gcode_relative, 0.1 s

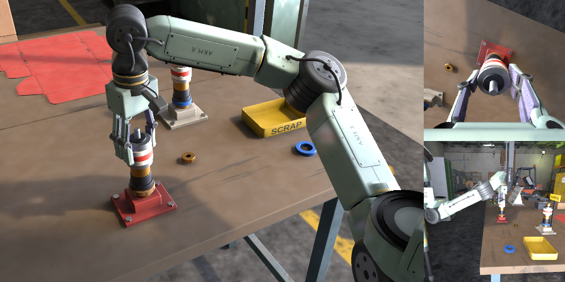R 745 38 164, 0 0 -100, 10 100 0, 55. Camera 214 524 687, 47 -66 -58, -80 -60 2

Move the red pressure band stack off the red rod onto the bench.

G91 G1 X-0.1 Y0.1 Z6.4 A0.0 B0.0 C0.0 S47.8
